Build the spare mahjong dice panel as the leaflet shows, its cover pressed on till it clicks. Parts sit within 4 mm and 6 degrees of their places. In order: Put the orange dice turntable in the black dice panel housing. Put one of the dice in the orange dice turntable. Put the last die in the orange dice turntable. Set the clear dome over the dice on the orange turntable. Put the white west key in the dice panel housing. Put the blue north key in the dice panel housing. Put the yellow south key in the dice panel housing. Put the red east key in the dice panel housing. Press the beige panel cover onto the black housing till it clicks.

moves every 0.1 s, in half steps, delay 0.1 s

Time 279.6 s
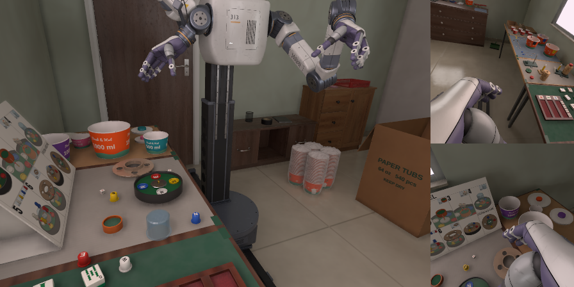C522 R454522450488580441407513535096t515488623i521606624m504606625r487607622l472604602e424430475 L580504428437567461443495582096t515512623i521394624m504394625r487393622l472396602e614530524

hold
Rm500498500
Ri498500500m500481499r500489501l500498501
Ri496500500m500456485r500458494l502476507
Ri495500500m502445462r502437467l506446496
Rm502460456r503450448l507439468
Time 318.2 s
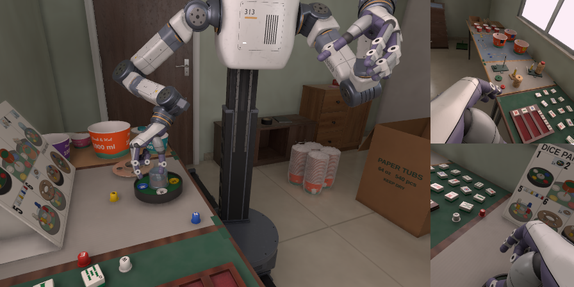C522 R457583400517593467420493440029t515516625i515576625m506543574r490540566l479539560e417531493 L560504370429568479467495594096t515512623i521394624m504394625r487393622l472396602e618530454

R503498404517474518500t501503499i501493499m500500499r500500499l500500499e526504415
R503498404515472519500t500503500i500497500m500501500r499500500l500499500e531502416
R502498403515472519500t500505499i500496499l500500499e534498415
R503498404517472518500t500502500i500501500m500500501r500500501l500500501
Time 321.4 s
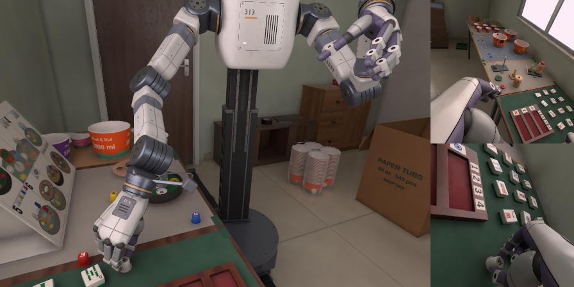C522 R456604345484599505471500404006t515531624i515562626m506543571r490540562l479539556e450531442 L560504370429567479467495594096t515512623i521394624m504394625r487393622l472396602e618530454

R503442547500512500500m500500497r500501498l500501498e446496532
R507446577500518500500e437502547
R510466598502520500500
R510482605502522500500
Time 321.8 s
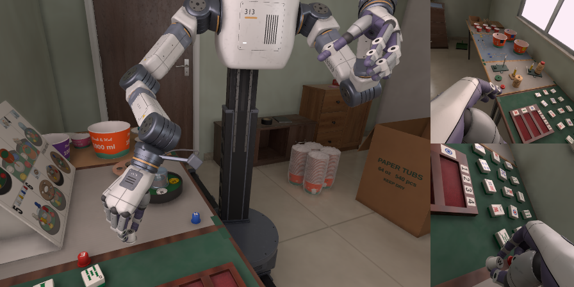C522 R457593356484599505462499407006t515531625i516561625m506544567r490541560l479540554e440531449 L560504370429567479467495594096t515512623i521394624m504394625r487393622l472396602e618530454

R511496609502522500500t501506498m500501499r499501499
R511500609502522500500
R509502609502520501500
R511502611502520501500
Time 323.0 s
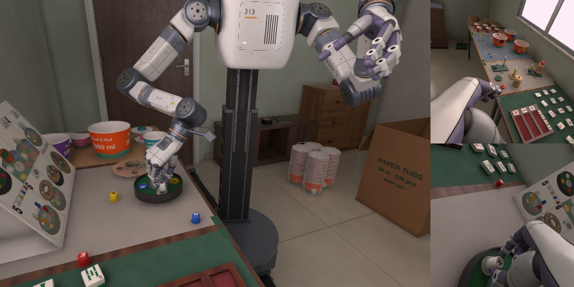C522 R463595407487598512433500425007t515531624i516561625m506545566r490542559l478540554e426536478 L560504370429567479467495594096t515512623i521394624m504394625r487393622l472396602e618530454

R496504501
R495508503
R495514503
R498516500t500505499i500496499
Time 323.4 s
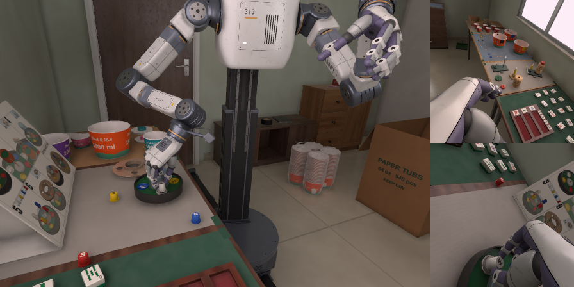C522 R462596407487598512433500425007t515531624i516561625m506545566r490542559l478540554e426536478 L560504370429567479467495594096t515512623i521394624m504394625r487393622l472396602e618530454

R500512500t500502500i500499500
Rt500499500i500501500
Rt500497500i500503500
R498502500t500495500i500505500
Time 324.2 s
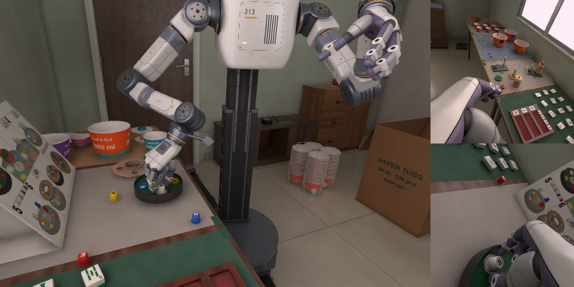C522 R462598407487598512433500425017t515524624i516569625m506544568r490542562l478540556e426537478 L560504370429567479467495594096t515512623i521394624m504394625r487393622l472396602e618530454

R502498500m500500502r500500502l500500502
R511482493m500500502
R522464482500502500500m500500502r500500502
R545462464500504500500m500500502r500499501l501499501
R566472451500506502500m500500502r500499501
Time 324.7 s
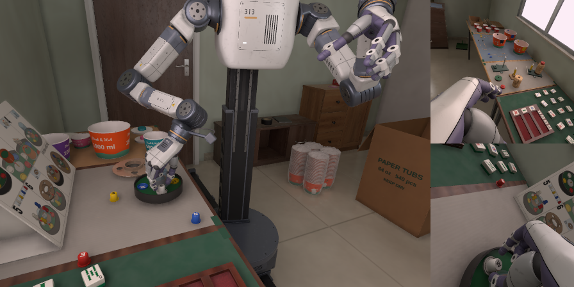C522 R464594405487598512433500426018t515524624i516570625m506544571r490542564l478540558e427537477 L560504370429567479467495594096t515512623i521394624m504394625r487393622l472396602e618530454

R581486443500506502500m500500502r500499501
R582496440500506500500e582522434
R578506441500506500500m500500502
R572514443498506500500m500499501
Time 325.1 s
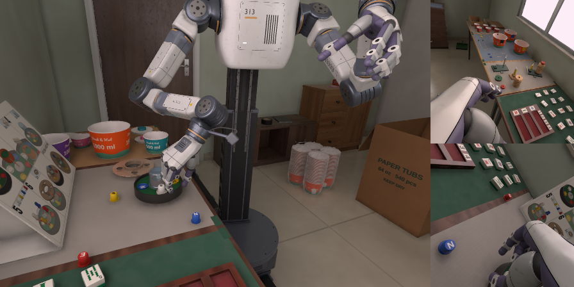C522 R477591396487598513430500428018t515524624i516570625m507544573r490541565l479539559e442543464 L560504370429567479467495594096t515512623i521394624m504394625r487393622l472396602e618530454

R557524455498506500500
R534530471
R516522488
R503510497
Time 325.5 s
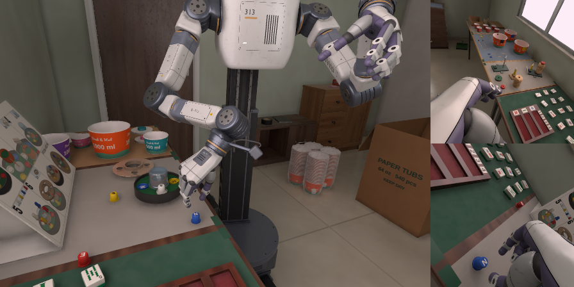C522 R490594385487598513427500431018t515524624i516570625m507543574r490541566l479539559e456545456 L561504370429567479467495594096t515512623i521394624m504394625r487393622l472396602e618530454

hold
hold
R495518497
R491536496500500498500
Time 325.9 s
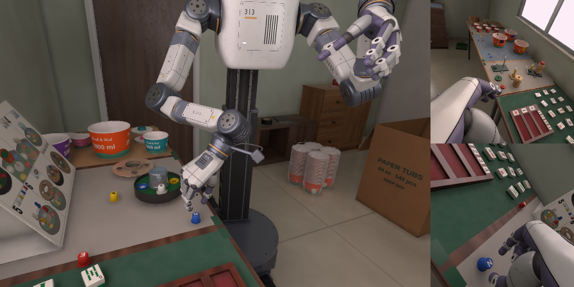C522 R491596384487598513427499431018t515524624i516570625m507543574r490541566l479539559e457545456 L560504370429567479467495594096t515512623i521394624m504394625r487393622l472396602e618530454

R491540498
R496530499t500505500i499495500
R500518498
R500510500t500505500i500495500
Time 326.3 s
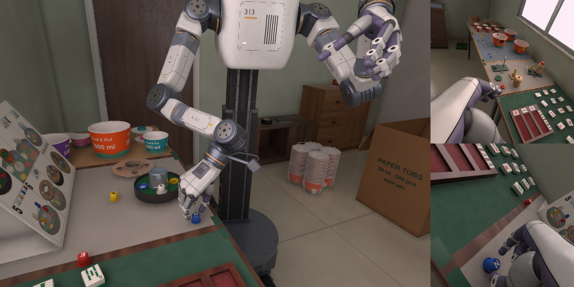C522 R489603384488599512427500431016t515525624i515569625m507543574r490541566l479539559e458546457 L560504370429567479467495594096t515512623i521394624m504394625r487393622l472396602e618530454

Rt500504500i500495500
Rt500504500i501495500
Rt500504500i501495500
Rt500501499i500498499
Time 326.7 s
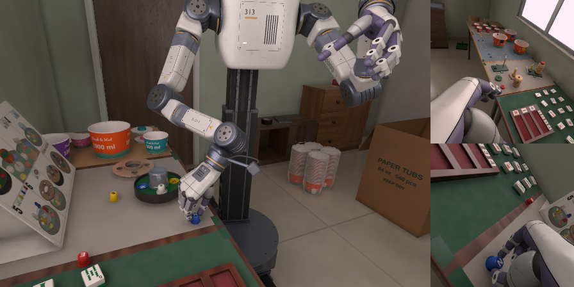C522 R489604384488599512427500431008t515530624i515563626m507543574r490541566l479539559e458546457 L560504370429567479467495594096t515512623i521394624m504394625r487393622l472396602e618530454

Rt500504498i500495498m500500498r500500499l500500499
Rm500500497r500500497l500500497
Rt501506499i501495499m500500497
Rm500500497r500500497
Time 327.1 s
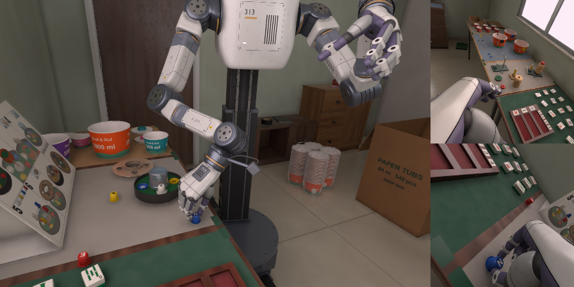C522 R489604384488599512427500431007t515531624i515561625m507543572r490541564l478539558e458546457 L560504370429567479467495594096t515512623i521394624m504394625r487393622l472396602e618530454

Ri501495499m500500497r500500497l501501498e496494493
Rm500500497e484480477
Rr500501498l500501498e474468463
R500500498i500494499m500501498e471460458
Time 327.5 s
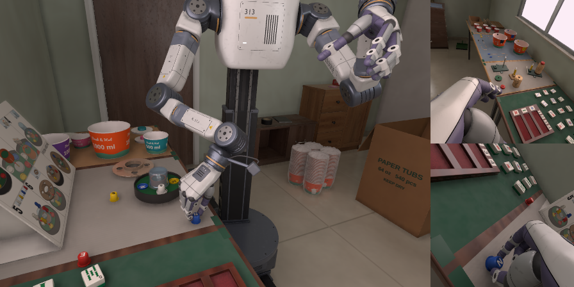C522 R490604384488599512427500431006t515531624i516562625m507543569r490541561l479540555e457544455 L560504370429567479467495594096t515512623i521394624m504394625r487393622l472396602e618530454

Re475458457
Re479456458
Re483454457
Re487452458
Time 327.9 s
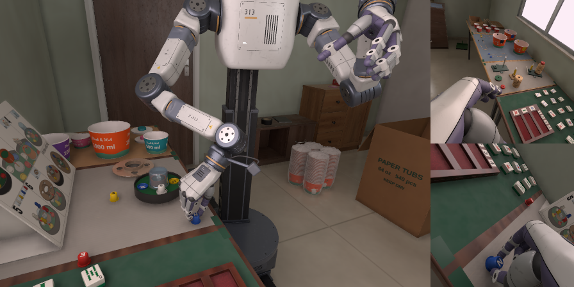C522 R490604383488599512427499431007t515531624i515561626m507544567r490541560l478541554e451536447 L560504370429567479467495594096t515512623i521394624m504394625r487393622l472396602e618530454

R500500500e490452459
Re494452460
R500500500502500500500e499452461
Re503450462
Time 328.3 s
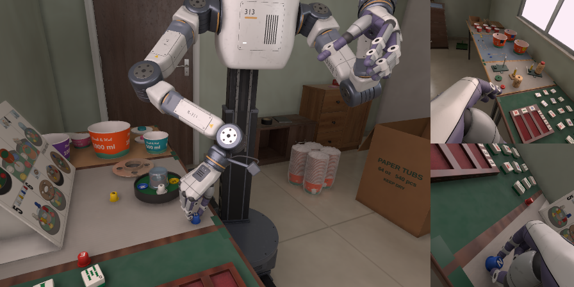C522 R490604384488599512427499431007t515531624i515561626m507544567r490541560l478541554e449526438 L560504370429567479467495594096t515512623i521394624m504394625r487393622l472396602e618530454

R500500500e507450461
Re511450462
Re517450463
Re518450467
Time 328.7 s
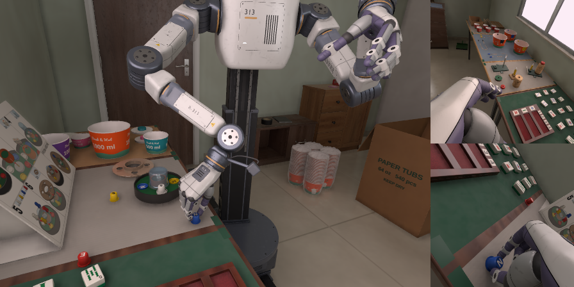C522 R489604384488599512427500431007t515531624i515561626m507544567r490541560l478541554e450516431 L560504370429567479467495594096t515512623i521394624m504394625r487393622l472396602e618530454

R500496500e521450468
R500474500e508452475
R500446500e488454486
R500420500500502500500e472454495
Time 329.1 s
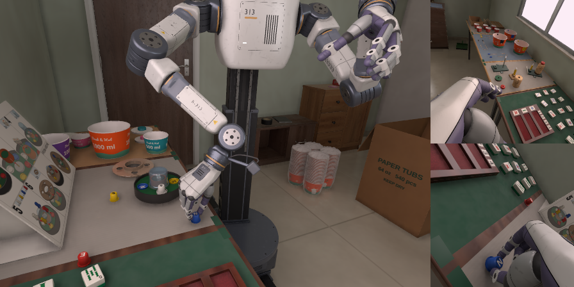C522 R489603384488599512427500431007t515531624i515561626m507544567r490541560l478541554e453505424 L560504370429567479467495594096t515512623i521394624m504394625r487393622l472396602e618530454

R500404500500506500500e470450495
R495414503502516500500e476456496
R489436507502528500500e488464495
R477460514500536500500e491476498
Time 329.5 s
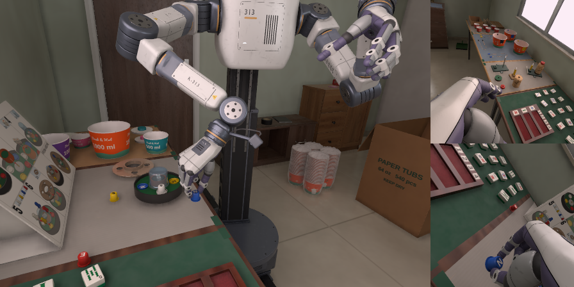C522 R489585384489599513424500435007t515531624i515561626m507544567r490541560l478541554e448496423 L560504370429567479467495594096t515512623i521394624m504394625r487393622l472396602e618530454

R466476521500538500500
R457488525502540500500
R453498528502538500500
R454500530500538502500
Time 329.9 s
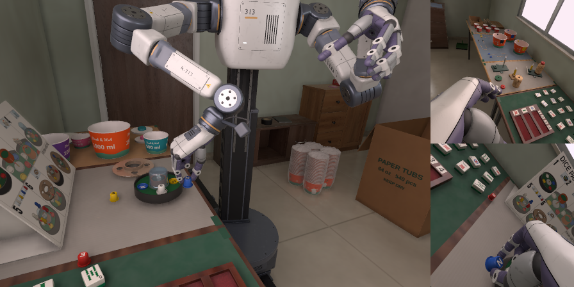C522 R483579388493599516409501458007t515531624i515561626m507544567r490541560l478541554e444493424 L561504370429567479467495594096t515512623i521394624m504394625r487393622l472396602e618530454

R454500530500538502500
R456500530500538500500
R454502530500538500500
R453500528500538500500
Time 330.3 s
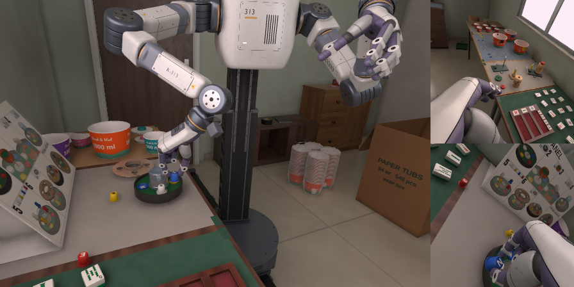C522 R474579394498599517401500484007t515531624i515561626m507544567r490541560l478541554e437494428 L561504370429567479467495594096t515512623i521394624m504394625r487393622l472396602e618530454

R451500529502538500500e468496520
R454500530502538500500
R454500530500538500500
R454500530500538500500
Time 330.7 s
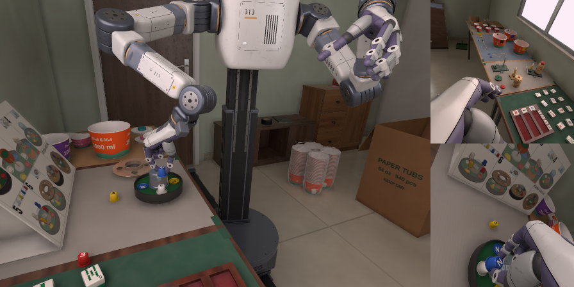C522 R464579401503598517401501512007t515531624i515561626m507544567r490541560l478541554e430494433 L560504370429567479467495594096t515512623i521394624m504394625r487393622l472396602e618530454

R454500530500538500500
R454500530502538500500
R454502530502538500500
R454504530500538500500
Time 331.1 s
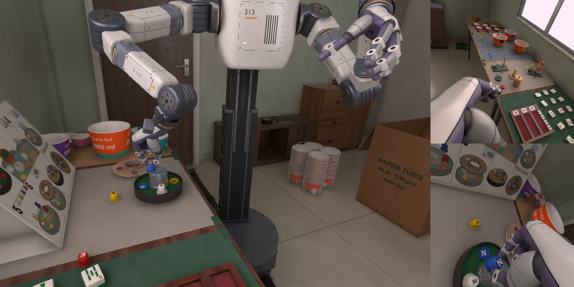C522 R455579407507598516408501539007t515531624i515561626m507544567r490541560l478541554e423494439 L560504370429567479467495594096t515512623i521394624m504394625r487393622l472396602e618530454

R457512527500538500500
R468534520500534500500
R483556513500526500500e504516501
R493568506500514500500e516528492
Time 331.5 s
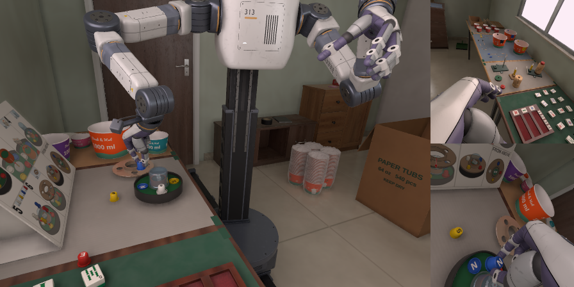C522 R447581412511598514420501559007t515531624i515561626m507544567r490541560l478541554e418494445 L560504370429567479467495594096t515512623i521394624m504394625r487393622l472396602e618530454

R498564500500506500500e519534493
R500542500
hold
R500502500
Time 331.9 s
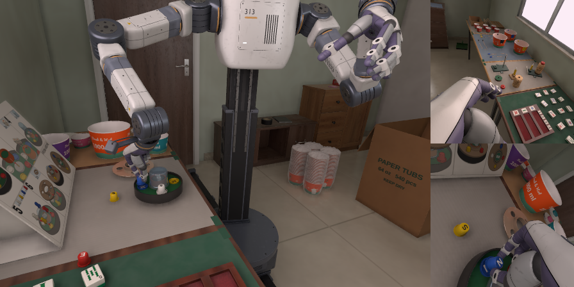C522 R446594413512598513426500567007t515531624i515561626m507544567r490541560l478541554e421500444 L560504370429567479467495594096t515512623i521394624m504394625r487393622l472396602e618530454

hold
R502500500
R504502501
R507504504
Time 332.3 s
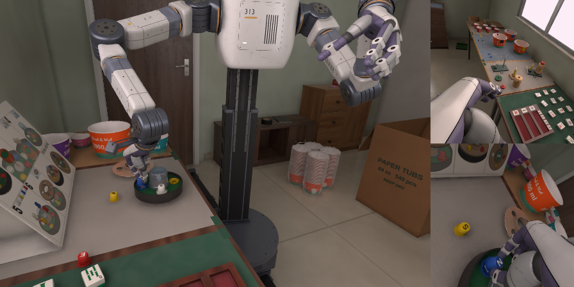C522 R446595413512598512426501567007t515531624i515561626m507544567r490541560l478541554e421500444 L560504370429567479467495594096t515512623i521394624m504394625r487393622l472396602e618530454

R507510504
R503518503t500504499i501495498r500500499
R500516500t500502500i500498500
Rt500499500i500501500r500500501
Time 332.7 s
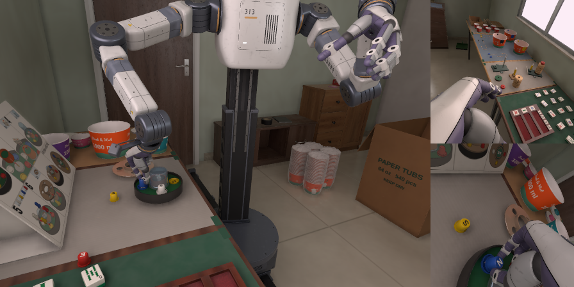C522 R447597414512598512425501567007t515531624i515561626m507544567r490541559l478541554e422501444 L560504370429567479467495594096t515512623i521394624m504394625r487393622l472396602e618530454

R500502500t500497500i499503500r500500501
Rt500495500i499505500
Rt500493500i500509500m500500502r500500502l500500502
Rt500496500i500506500m500501503r500500503
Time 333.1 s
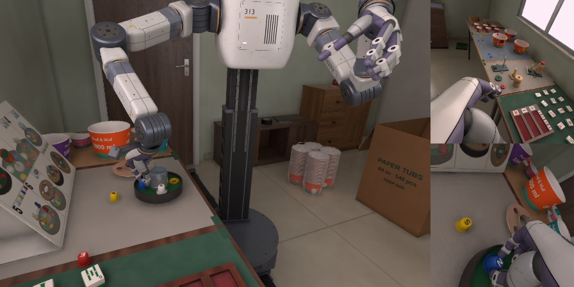C522 R447598414512598513426501567011t515528624i515564626m507544567r490541560l478541554e422502444 L560504370429567479467495594096t515512623i521394624m504394625r487393622l472396602e618530454

Rm499501504r500500503
Rm499500502l500500502
Rm500500502r500500502
R498486500497498503500m500500502r500500502l500500502
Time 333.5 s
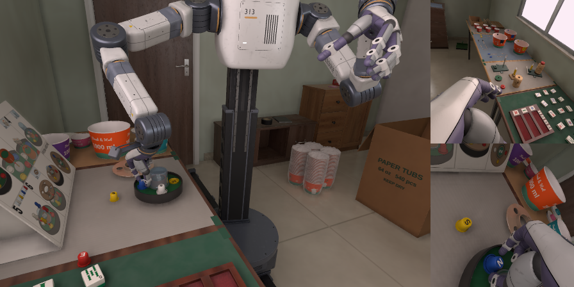C522 R447598414512598513426501567019t515524624i515570626m506545570r490541563l478540556e422502444 L560504370429567479467495594096t515512623i521394624m504394625r487393622l472396602e618530454

R496472501493496504500
R500474502491492504500m500500502r500499501e479514530
R497482503489492505500r500499501l501499501e478552553
R486488503487494507500m500499501e479554557
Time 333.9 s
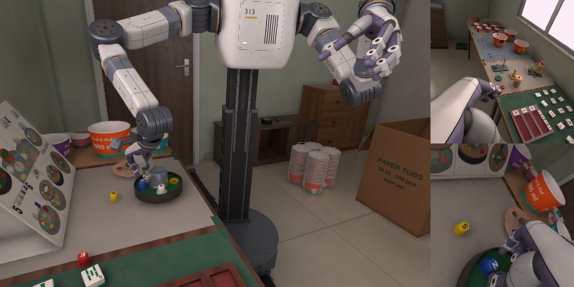C522 R447594414510599509423502564019t515524624i515570626m506545572r490541565l478540558e419501446 L560504370429567479467495594096t515512623i521394624m504394625r487393622l472396602e618530454

R484488502486494510500m500499501e484532543
R486490501484490510500l500499501e486522536
R480490501478486512500e483522546
R474492502475484515500m500500501e480522552
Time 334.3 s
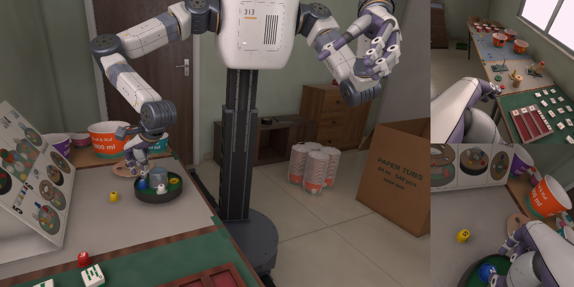C522 R444591414504600499420503560018t515524624i515570626m506544574r490540566l479539559e416510456 L560504370429567479467495594096t515512623i521394624m504394625r487393622l472396602e618530454

R470496503473484515500e482518552
R470500503471484516500e483516549
R469504501471484516500e486516551
R473510499473484515500e490520550
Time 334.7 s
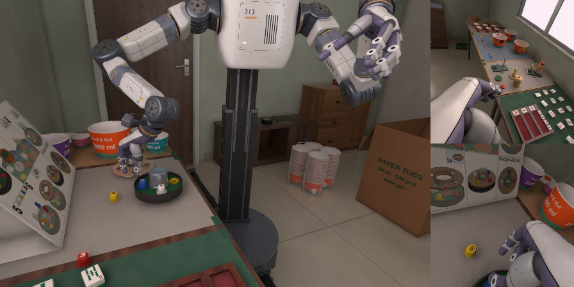C522 R437590414494598480413505549018t515524624i515570626m506544574r490540566l478539560e412513467 L560504370429567479467495594096t515512623i521394624m504394625r487393622l472396602e618530454

R472516497473482515500e494522549
R478520495471482516500e500528548
R482524494471484516500e506534548
R486524495475486515500e511534543
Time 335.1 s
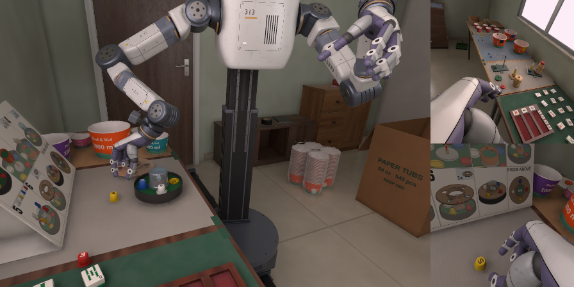C522 R432593412487591461407503537018t515524624i515570626m506544574r490540566l478539560e411518477 L560504370429567479467495594096t515512623i521394624m504394625r487393622l472396602e618530454

R491520496480488511500e513530534
R497512497487492507500e510520522
R500506498
hold
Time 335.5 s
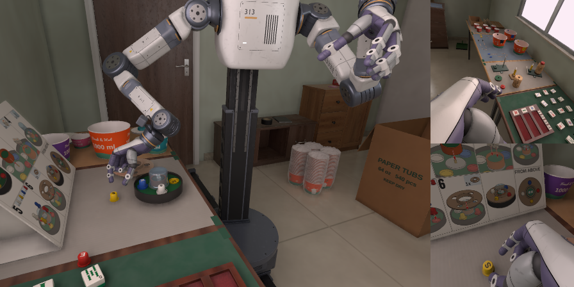C522 R429596411484583447404500529018t515524624i515570626m506544574r490540566l478539560e413524485 L560504370429567479467495594096t515512623i521394624m504394625r487393622l472396602e618530454

hold
hold
R493520487e514522507
R485536475e529540516
R486542477e533546518
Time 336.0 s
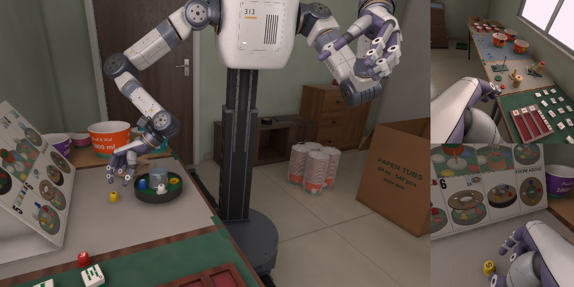C522 R429598410484583446404500529018t515524624i515570626m506544574r490540566l478539560e414525485 L560504370429567479467495594096t515512623i521394624m504394625r487393622l472396602e618530454

R490532486t500505500i500493500e527536518
R497520495e520526516
R500510500t500505500i500492499e513516511
Rt500505500i501492499
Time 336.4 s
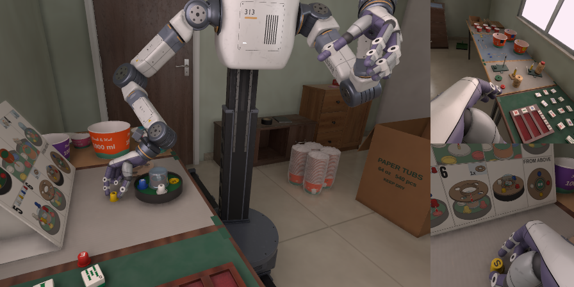C522 R427604407484583447404500529014t515526624i515567626m506544574r490540566l478539560e420533489 L560504370429567479467495594096t515512623i521394624m504394625r487393622l472396602e618530454

Rt500504500
Rt500501499i500498499
Rt500506498i500495498m500500498r500500498l501501498
Ri501495498m500500497r500500497
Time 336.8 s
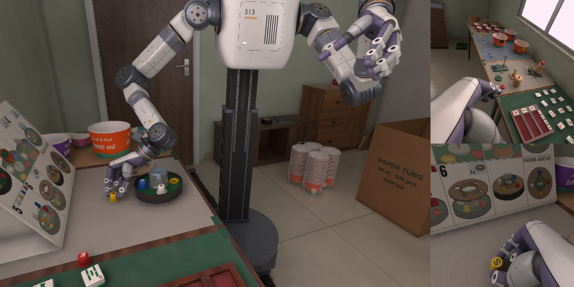C522 R427605407484583447404500529008t515529625i516561626m506544574r490540566l478539560e420534489 L560504370429567479467495594096t515512623i521394624m504394625r487393622l472396602e618530454

Rm500500497l501500497
Rt501506499m500500497r500500497l500500498
Rm500500497r500500497l500500498
R500496500m500500497l500500498
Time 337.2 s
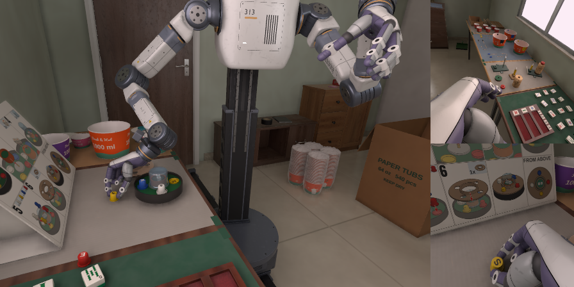C522 R427605407484583447404500529007t515530624i516561625m507544572r490540563l479539557e420534489 L560504370429567479467495594096t515512623i521394624m504394625r487393622l472396602e618530454

R500474500e501502514
R500448500m500500497r500501498l500501498e503506528
R502422500e505510536
R502406500e511514536
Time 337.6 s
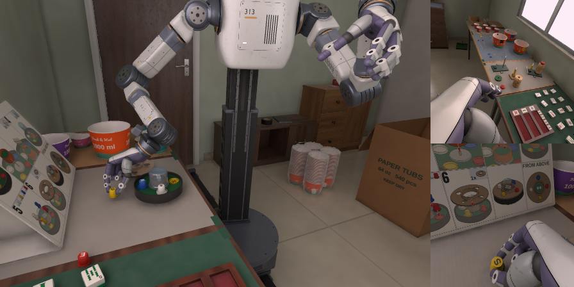C522 R427602407484583447404500529007t515530624i516561625m507544568r490540560l479539555e421534492 L560504370429567479467495594096t515512623i521394624m504394625r487393622l472396602e618530454

R509402504500506500500e516518525
R523408509498512500500e520520505
R554438519498516500500e552546501
R580470532500518500500e593572508
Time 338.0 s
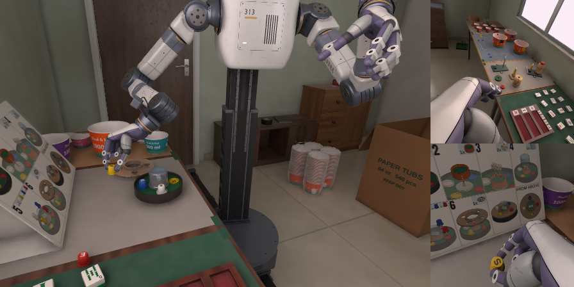C522 R428583407483583447405500531007t515530624i516561625m507544566r490541559l478540554e423538497 L560504370429567479467495594096t515512623i521394624m504394625r487393622l472396602e618530454

R596494538500520500500e621582515
R598500539500520500500e637574519
R601502541500520500500e658566529
R599502541500520500500e669552534
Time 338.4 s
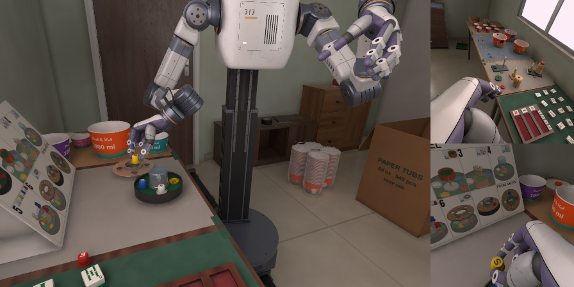C522 R446577415476583450410500545007t515530624i516561625m507544566r490541559l478540553e445552500 L560504370429567479467495594096t515512623i521394624m504394625r487393622l472396602e618530454

R598508539499520502500e661534534
R589518535499518502500e636514532
R559550522500514500500e587502526
R528578512500508500500e542498518
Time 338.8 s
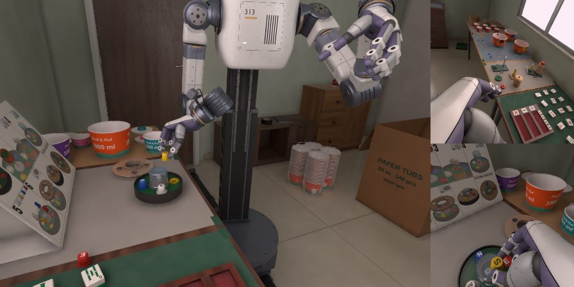C522 R466578423468583454418500557007t515530624i516561625m507544566r490541559l478540553e478560506 L561504370429567479467495594096t515512623i521394624m504394625r487393622l472396602e618530454

R507582504500504500500e514500513
R500564502e504500507
R500534500
R502514500
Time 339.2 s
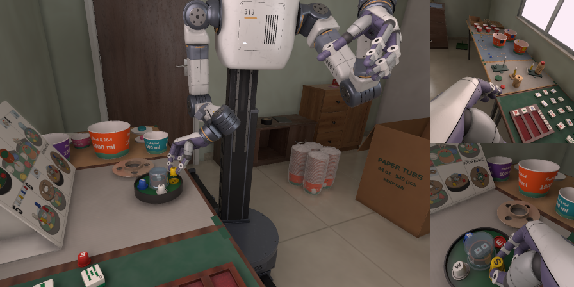C522 R470592424466583455420500560007t515530624i516561625m507544566r490541559l478540553e483560509 L560504370429567479467495594096t515512623i521394624m504394625r487393622l472396602e618530454

hold
R500500500
R498500500
R498508500
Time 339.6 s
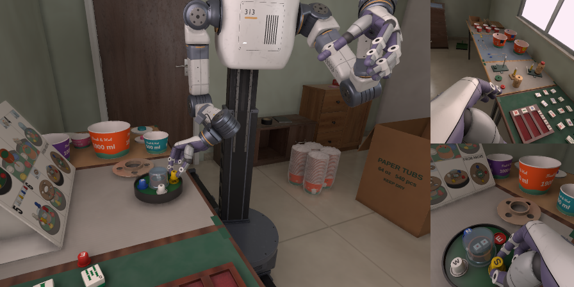C522 R470595424467583455420500560007t515530624i516561625m507544566r490541559l478540553e483560509 L560504370429567479467495594096t515512623i521394624m504394625r487393622l472396602e618530454

R500514498
R500516498
R500512498t501504499i500496499r500501500
R500508500t500501500i500499500r500501500
